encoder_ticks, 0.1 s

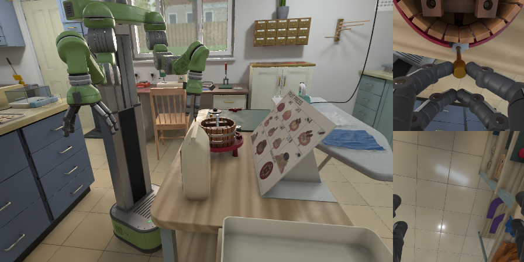R joints 48 3 84 30 110 159 29, 393 -547 216, 0 0 -100, 84 55 0, 126, tips 18 -74 147, 18 74 147, -18 74 147, -18 -74 147. L joints -34 46 27 35 65 -143 -143, 544 -164 186, -11 -10 -99, 55 -84 2, 11, tips 19 14 146, 18 -13 146, -18 -7 146, -18 4 146. Torso joints 820. Base. Camera 1033 -940 462, -48 80 -37, 86 50 -3
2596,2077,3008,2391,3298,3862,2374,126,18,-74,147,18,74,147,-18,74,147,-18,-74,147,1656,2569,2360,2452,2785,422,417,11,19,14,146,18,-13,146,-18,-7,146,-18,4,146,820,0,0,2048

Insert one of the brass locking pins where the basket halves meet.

2596,2077,3008,2391,3297,3862,2374,126,18,-74,147,18,74,147,-18,74,147,-18,-74,147,1656,2567,2349,2459,2776,434,407,0,19,8,144,18,-3,143,-18,1,142,-18,-5,142,820,0,0,2048
